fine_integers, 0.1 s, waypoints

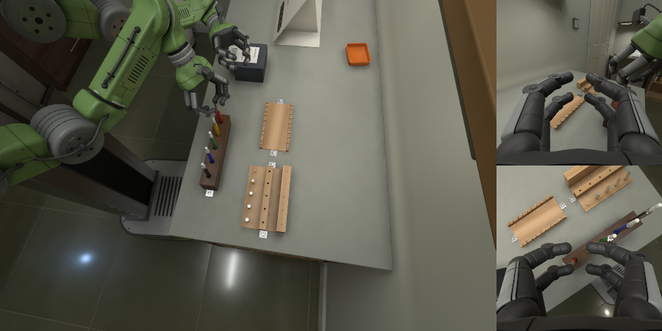R 421 92 165, 38 -29 -88, -62 -79 -1, 19, tips 18 -17 131, 18 17 131, -18 17 131, -18 -17 130. L 477 251 190, 49 -87 0, -87 -49 0, 18, tips 18 17 147, 18 -17 147, -18 -17 147, -18 17 146. Base. Camera 561 -295 716, -7 37 -93, 100 6 -5
42052,9218,16535,27397,-9501,7057,1862,1839,-1733,13064,1842,1729,13066,-1842,1701,13060,-1842,-1681,13049,47705,25122,18964,15787,-9134,15774,1757,1832,1691,14666,1842,-1666,14658,-1842,-1668,14674,-1842,1652,14628,0,0,0

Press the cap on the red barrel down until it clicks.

42095,9147,15818,27360,-9509,7042,1868,1839,-1726,13064,1842,1770,13105,-1842,1712,13053,-1842,-1691,13042,47713,25169,18913,15792,-9128,15771,1628,1832,1699,14666,1842,-1642,14652,-1842,-1598,14673,-1842,1704,14703,3,17,3
